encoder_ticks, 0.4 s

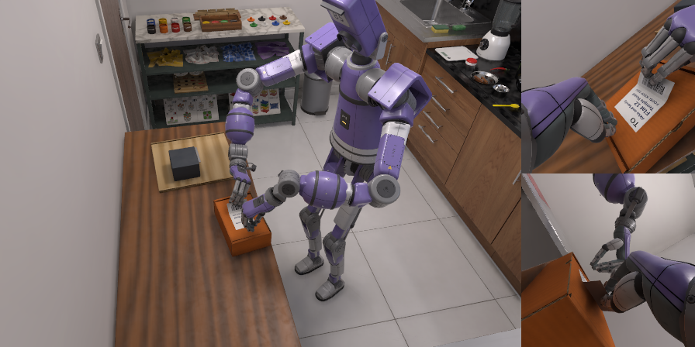R joints 79 30 -115 75 -113 -34 160, 535 23 940, 61 51 -61, 0 77 64, 0, tips 15 41 124, 21 53 125, 4 51 123, -12 49 121. L joints 56 39 -52 92 45 -58 19, 544 145 953, 3 -2 -100, -92 40 -3, 0, tips 14 -39 123, 21 -48 125, 4 -49 125, -13 -51 122. Torso joints 527. Base. Camera 1030 932 2030, -40 -62 -67, -85 53 2
2945,2384,735,2903,760,1664,3872,0,15,41,124,21,53,125,4,51,123,-12,49,121,2682,2489,1451,3092,2560,1384,2266,0,14,-39,123,21,-48,125,4,-49,125,-13,-51,122,527,0,0,2048

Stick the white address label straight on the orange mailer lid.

2945,2385,735,2903,760,1664,3872,0,14,52,120,20,45,122,4,45,120,-12,49,121,2664,2433,1435,3069,2487,1401,2307,0,15,-42,122,22,-49,125,4,-49,124,-13,-51,122,527,0,0,2048
